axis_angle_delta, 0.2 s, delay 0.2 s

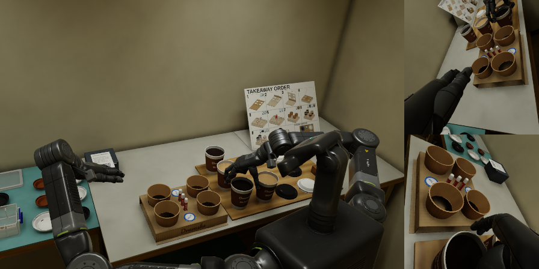R 443 -118 115, 0 0 -100, 72 69 0, 96, tips 15 -12 123, 24 105 125, 6 106 126, -10 40 66, -21 39 60. L 501 399 220, 0 0 -100, -43 90 0, 30, tips 56 -104 75, 26 -143 96, 4 -153 102, -18 -145 97, -40 -123 85. Base. Camera -311 611 933, 70 -49 -51, -54 -84 7

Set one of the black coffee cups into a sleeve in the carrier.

right position: 0.0 0.0 -0.1; rotation: -0.16 -0.93 -0.32 0.1; gripper: 8.5; thumb: 0.0 1.2 0.2; index: 0.0 -1.0 0.1; middle: 0.0 -0.8 0.0; ring: 0.0 0.0 0.0; little: 0.0 0.0 0.0
left position: 0.0 0.0 0.0; rotation: 1.00 0.07 0.06 0.1; gripper: 2.9; thumb: 0.0 0.0 0.0; index: 0.0 0.0 0.0; middle: 0.0 0.0 0.0; little: 0.0 0.0 0.0
base: 0.0 0.0 0.0
